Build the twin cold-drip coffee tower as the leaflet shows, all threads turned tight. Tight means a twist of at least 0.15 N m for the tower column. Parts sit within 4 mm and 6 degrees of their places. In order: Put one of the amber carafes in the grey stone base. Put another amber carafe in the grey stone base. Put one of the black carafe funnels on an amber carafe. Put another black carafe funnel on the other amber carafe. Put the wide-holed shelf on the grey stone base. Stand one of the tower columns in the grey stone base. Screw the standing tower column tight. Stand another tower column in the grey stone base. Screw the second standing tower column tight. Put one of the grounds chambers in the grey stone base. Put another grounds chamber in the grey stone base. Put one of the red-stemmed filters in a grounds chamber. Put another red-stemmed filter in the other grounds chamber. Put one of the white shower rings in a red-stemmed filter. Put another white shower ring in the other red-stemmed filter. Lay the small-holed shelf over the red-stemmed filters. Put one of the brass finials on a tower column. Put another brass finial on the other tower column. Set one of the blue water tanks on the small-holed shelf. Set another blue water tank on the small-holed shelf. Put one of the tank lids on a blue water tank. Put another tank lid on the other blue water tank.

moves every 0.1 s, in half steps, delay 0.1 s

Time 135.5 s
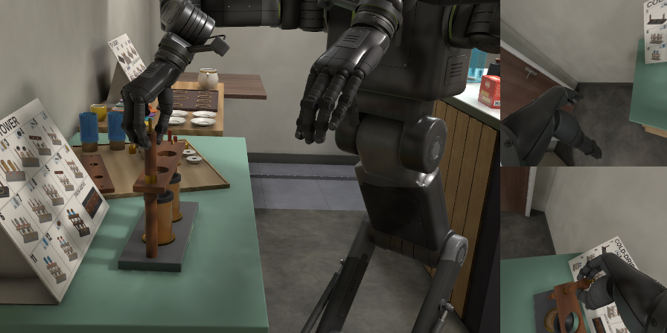C519 R460570489501600500425500434013t514532623i524561625m505560624r490542557l478542551e462519584 L532548439500600500569500572096t515512623i521394624m504394625r487393622l472396602e628492447

R500498500502604502500
R500498500502604502500t504523492i498489496e542504405
R500498502502576500500t505524491m500491496
R500498502502538500500m500490495
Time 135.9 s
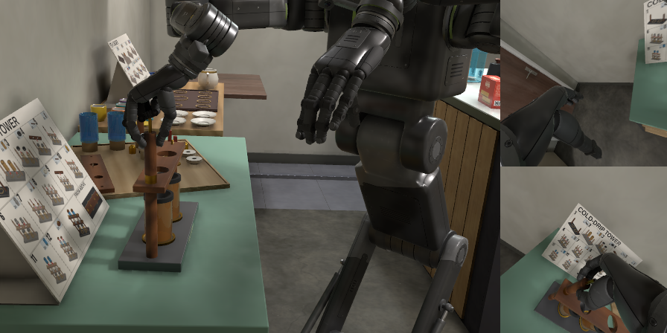C519 R460570489500600499400500504013t512532623i524560624m505560624r490543556l478542551e469520566 L532548439500600500569500572096t515512623i521394624m504394625r487393622l472396602e628492447

R500498504t506524491
Rt507524491
Rt506522492m500490496
Rt502511497i498495499m500495499
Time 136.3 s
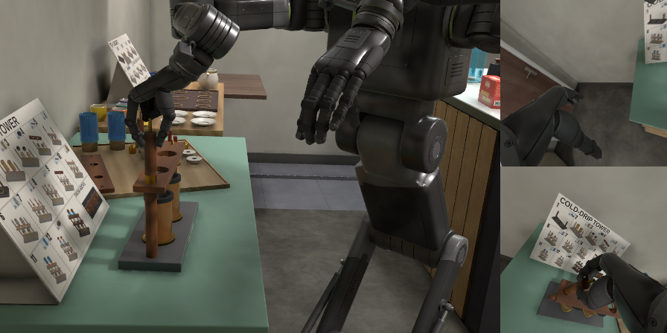C519 R460570489499600500402499520013t513532623i525560624m505560624r490543556l478542551e471520562 L532548439500600500569500572096t515512623i521394624m504394625r487393622l472396602e628492447

R500498502500496498500t499500500i499500500m500501500
R500498502500484498500t499499500i500501500
R500498502500468500500t500499500i501501500m500502500
R500498504500442500500t500499500i501502500m500502500
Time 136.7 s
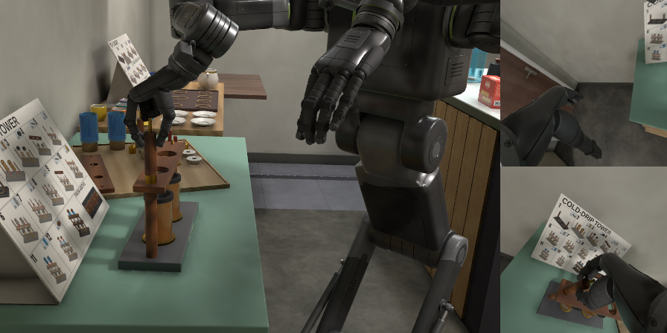C519 R460570489500600500401500515016t513530624i524562625m505562625r490543556l478542551e470520563 L532548439500600500569500572096t515512623i521394624m504394625r487393622l472396602e628492447

R500498504500418500500t500497500i500503500m500503500e467488571
R500498504500404500500t500497499m500503499
R500498504500400498500m500502500
R500498504500398498500t501499500i500502500r500498502l500499501
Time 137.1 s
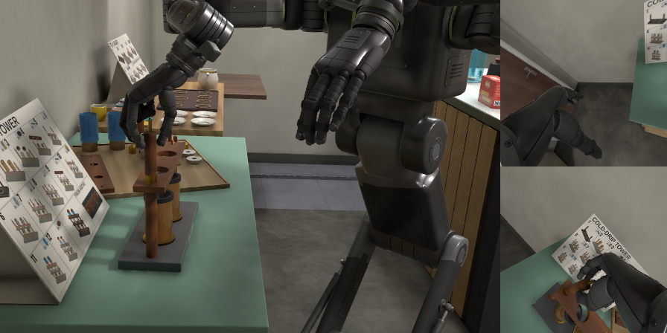C519 R460570489500600501408500461022t513528624i525564625m505565624r490543556l478542551e464518576 L532548439500600500569500572096t515512623i521394624m504394625r487393622l472396602e628493447

R500498504498398498500i500502500m501501501r500497504l501497503e485496564
R502498502498404498500t502499501i499502500m501501500r500498507l501498505e491490548
R500496502498412500500
R500498502498420500500i500501500m500501500r500500504l500500502
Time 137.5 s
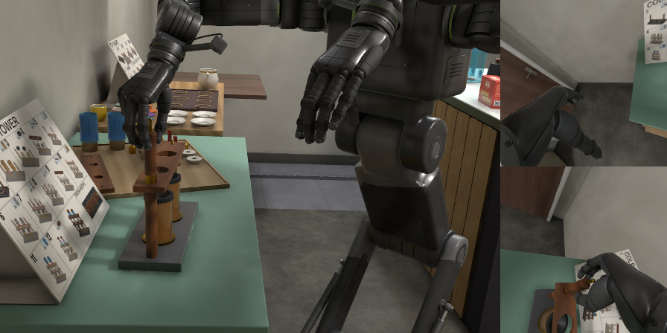C519 R460570489500600501459501409025t514526624i524566625m506567625r490540560l479539554e461518589 L532548439500600500569500573096t515512623i521394624m504394625r487393622l472396602e628492447

R500500502498422498500l500500502
R500498500498422498500r500500502
R500496500498418500500r500500502l500500502
R502496500500410500500l500500502e517540440
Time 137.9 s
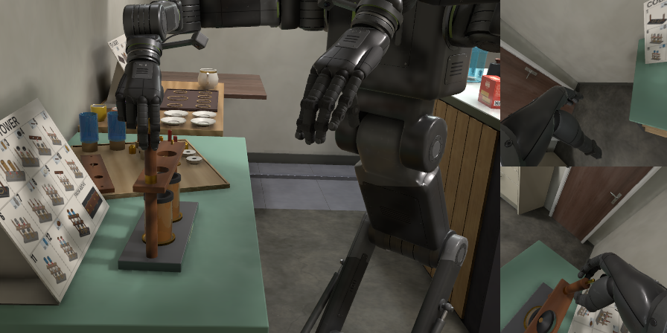C519 R460570489500600500517500401027t515526624i524567625m506567625r490540564l479539557e461521589 L532548439500600500569500572096t515512623i521394624m504394625r487393622l472396602e628492447

R502500502500404500500r500500501
R504502502500400500500
R502496500500412500500
R504496502500452500500
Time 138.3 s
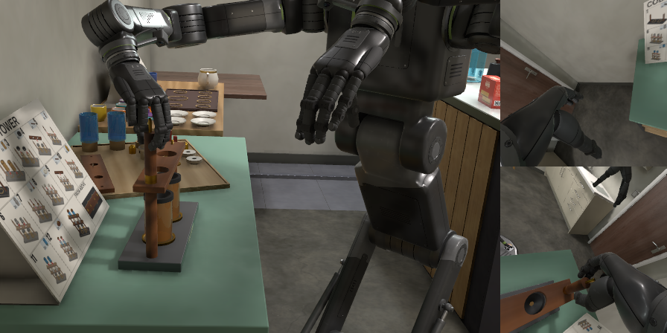C519 R460570489500600500576500435027t515526624i524567625m506567625r490540566l478539559e466526574 L532548439500600500569500573096t515512623i521394624m504394625r487393622l472396602e628492447

hold
hold
hold
hold
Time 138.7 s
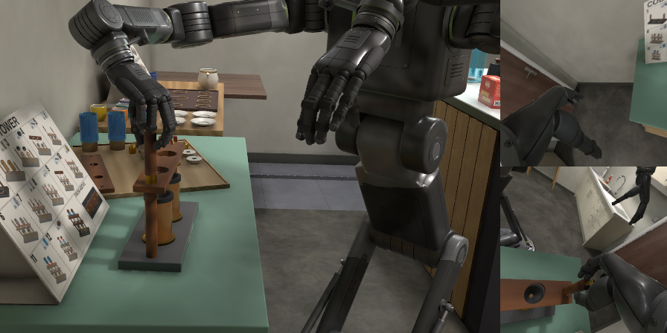C519 R460570489500600499588499452027t515526624i524567625m506567625r490540566l478539559e469525567 L532548439500600500569500572096t515512623i521394624m504394625r487393622l472396602e628492447

Rt500501500m500499500
Rt500505500i499496500m500496500
hold
Rt500504500m500496500
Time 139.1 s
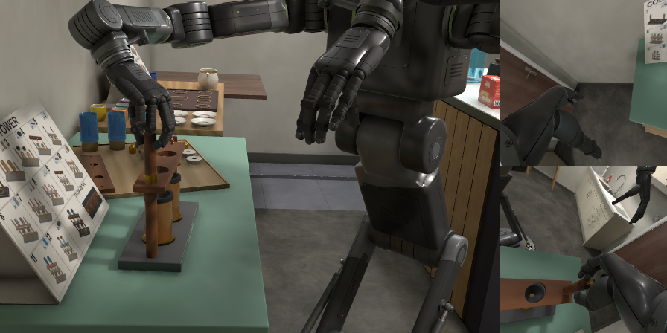C519 R460570489500600500588500452024t515527624i524566625m506566625r490540566l478539559e469525566 L532548439500600500569500573096t515512623i521394624m504394625r487393622l472396602e628492447

Rt500499500i500496500m500496500
R502498502500504500500t501500500i500501500m500501500
R502498502500520500500t501511497i500497499m500497498r500500499l501500499
R500498502500540500500t503526491i499490496m500490495r500500497l501500498
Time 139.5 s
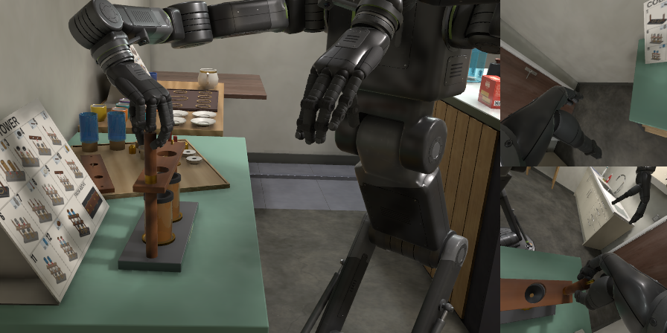C519 R460570489500600500587500451019t515528624i523562625m506562625r490540566l478539559e469525567 L532548439500600500569500572096t515512623i521394624m504394625r487393622l472396602e628492447

R500498504500568500500t505537483i498483494m499484493l501500497e471504573
R502498502500590500500i497484494m499485493r500500497
R504496502498594500500t505535483i497483494m499485493r500500497l501500497
R504496502498590500500m500484493r500500497
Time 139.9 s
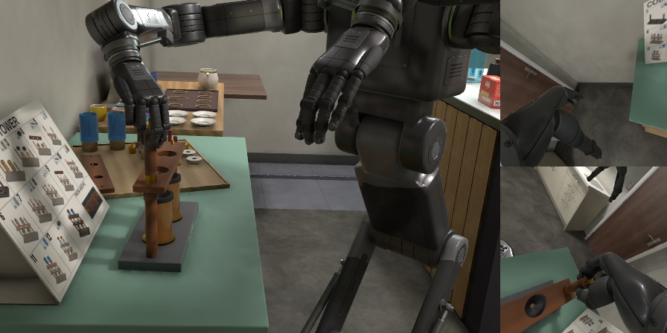C519 R460570489500600501556501417012t514533623i524561624m506560624r490540563l479539557e464526581 L532548439500600500569500572096t515512623i521394624m504394625r487393622l472396602e628492447

R504496500500584500500t506533485m500485493r500500497l500500498
R504498500500582500500t507529487i496486494m499486493r500500497l500500498
R504498500500582500500t507525490i496489496m499488495l500501498
R502498500500586500500t507522492i497491497m500491496r500501498
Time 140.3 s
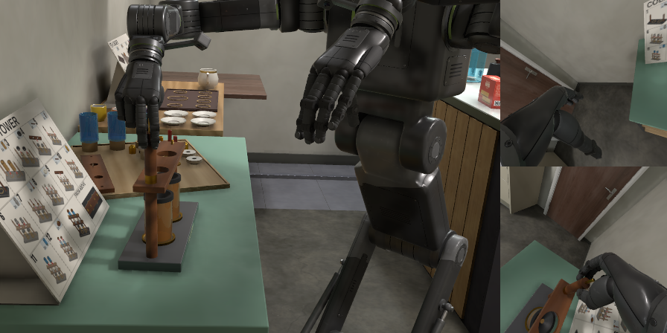C519 R460570489500600500495500400012t512533623i525560625m506561624r490540559l479539554e461523591 L532548439500600500569500573096t515512623i521394624m504394625r487393622l472396602e628492447

R502498500502590500500t507519494i498491497l500501499
R502498498502594502500t506518494i498491497m500492497r500501498l500501499
R502498498502600502500t506517495i498492497m500493497r499501499
R502498498500602502500t505517494r499501499l500501499
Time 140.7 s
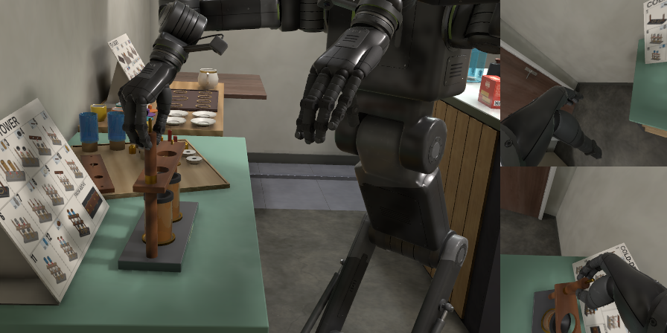C519 R460570489501600500435500424013t514532624i524561625m506560624r490541557l479540552e462522586 L532548439500600500569500572096t515512623i521394624m504394625r487393622l472396602e628492447

R502498498500604500500t505519494i498491497m500493497r500501499
R500498500502604500500t506521492m499492496r500502499e536500405
R500498500502600500500t506523491i498489496m499491496
R500498500502568502500
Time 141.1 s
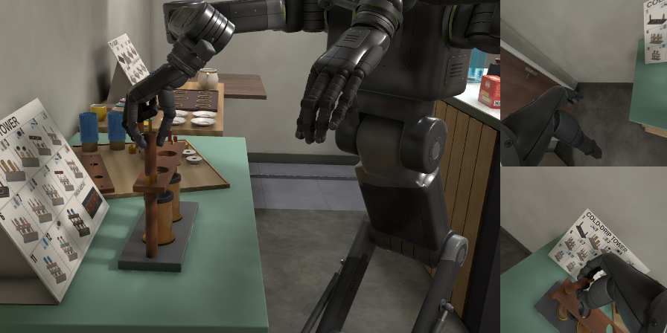C519 R460570489501600499401501490014t514532624i524561625m506560624r490542556l478541551e467523570 L532548439500600500569500572096t515512623i521394624m504394625r487393622l472396602e628492447

R500498500502530502500t506524491i498488496m500490496
Rt506525490i498488495
hold
Rt505521492i498490496m500492496
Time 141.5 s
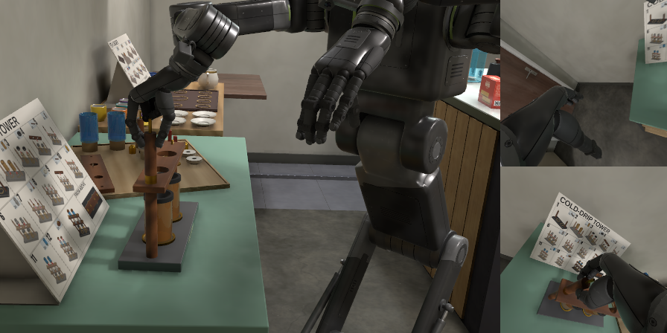C519 R460570489500600499402500520013t514533624i524561625m505560624r490543556l478541551e471524562 L532548439500600500569500572096t515512623i521394624m504394625r487393622l472396602e628492447

R500496500502498500500t502509498i499496499m500496499
R500496500502496500500t500499500i500500501m500501500
R500498500500482500500t500499500i500501500
R500498502500462500500t500499500i500502500m500502500
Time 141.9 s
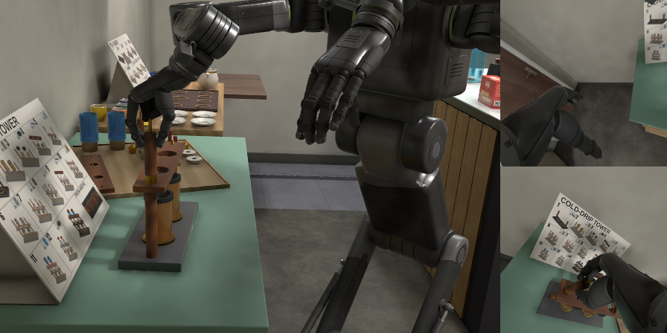C519 R460570489500600500402500519015t514532624i524562625m505561625r490543556l478541551e471524562 L532548439500600500569500572096t515512623i521394624m504394625r487393622l472396602e628492447

R500498502502436500500t500498500m500502500
R500498504502414500500t500496500i500504500m500503500e467490573
R500498504500402498500i500502500m500503500
R500498506500398498500t501497500i500502500r500499501l500499501
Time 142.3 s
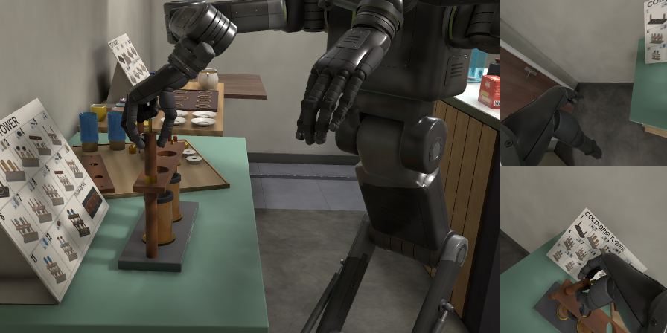C519 R460570488499600501403500475021t514529624i524565625m505564625r490543556l478541551e466523572 L532548439500600500569500573096t515512623i521394624m504394625r487393622l472396602e628492447

R498498504500398500500i500501500m501502500r500500503l501498503
R498498504498398500500r500498506l500498505e485494564
R500496502498406498500i500501500r500499503
R498496502498414498500r500497504l500500502e494490524
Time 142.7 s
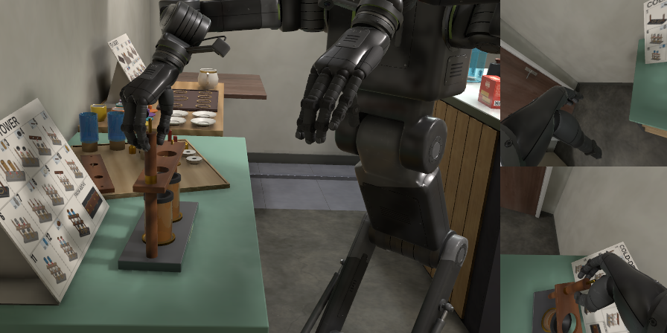C519 R460571489500600501448500415026t514526624i524567625m506567625r490542559l479539554e462522588 L532548439500600500569500572096t515512623i521394624m504394625r487393622l472396602e628492447

R498498502498418500500m500501500r500498504l501500502
R498496502498420500500
R500496500500420498500
R500498500500414500500r500501501l500500502
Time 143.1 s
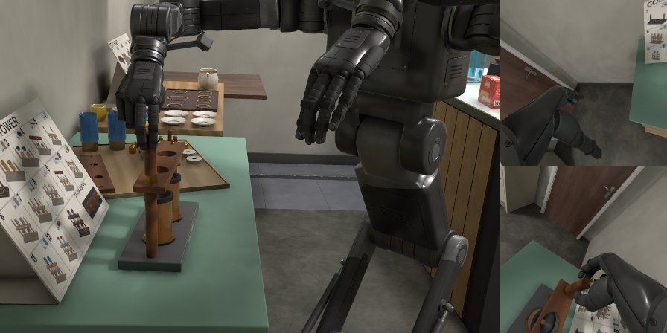C519 R460570489500600500507500400027t514526624i524567625m506568625r490539564l479539557e461522591 L532548439500600500569500573096t515512623i521394624m504394625r487393622l472396602e628493447

R502500502500410500500r500501501
R502498502500406500500l500500502
R502498500500402500500r500500501
R502496500500424500500
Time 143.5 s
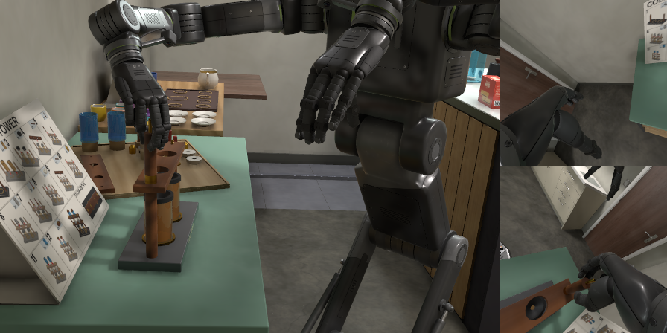C519 R460570489500600500567500426027t514526624i524567625m506568625r490540566l478539559e465526578 L532548439500600500569500572096t515512623i521394624m504394625r487393622l472396602e628493447

R504496502500464500500e519482452
hold
hold
hold
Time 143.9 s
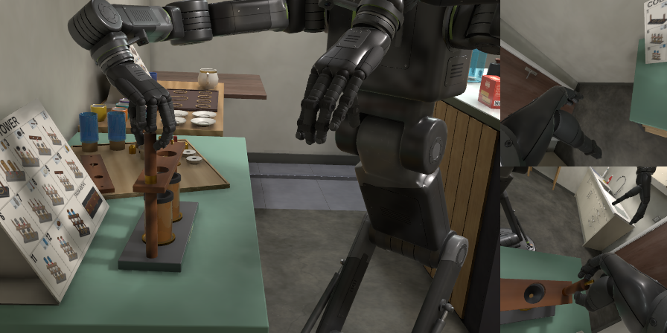C519 R460570488501600500588499453027t514526624i524567625m506568625r490540566l479539560e469523566 L532548439500600500569500572096t515512623i521394624m504394625r487393622l472396602e628492447

hold
Rt501503500i500498500m500498500
Rt501504500i500496500m500496500
Rt500504500
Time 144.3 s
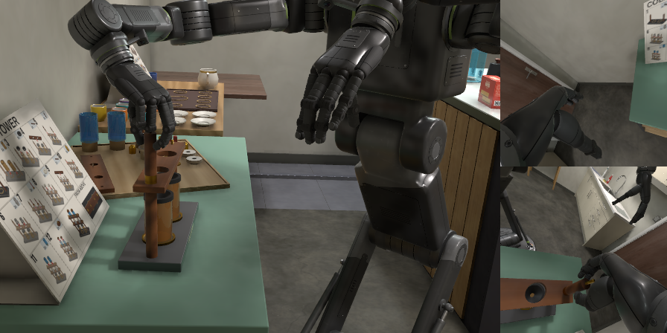C519 R460570489500600500588500452026t515526624i524567625m506568625r490540566l479539560e469524566 L532548439500600500569500572096t515512623i521394624m504394625r487393622l472396602e628492447

Rt500504500i500496500m500496500
Rt500499500i500496500m500496500
R502498502500504500500t500502499i500499500m500499500
R502498502500522500500t501515496i499495498m500495498r500500498l500500498
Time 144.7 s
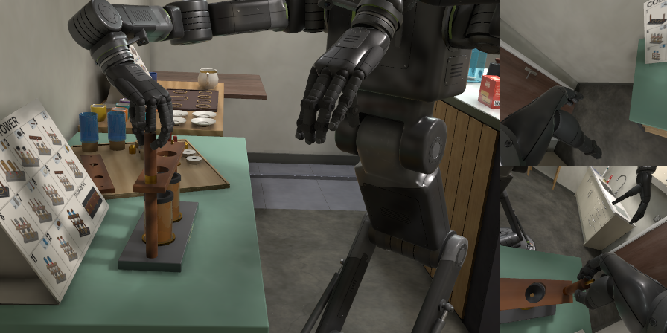C519 R460570489500600500588500452018t515529624i524562625m506562625r490540566l479539560e469523566 L532548439500600500569500572096t515512623i521394624m504394625r487393622l472396602e628492447

R500498502500542500500t503529489i498488495m500489494r500500497l501500497
R500498504500568502500t505537483i497484493m499485492r500500497
R502498502498588502500t505534484r500500497l501501497
R502496502498594500500t506535483i497482493m499485493r500500497
